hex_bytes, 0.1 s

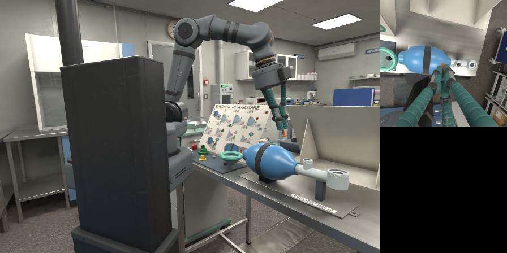R 301 108 664, 24 97 -7, 96 -25 -10, 7. Base. Camera 1199, -1 15 99, 100 4 0

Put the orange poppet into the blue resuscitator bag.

76489183D8B2818856F79800800800
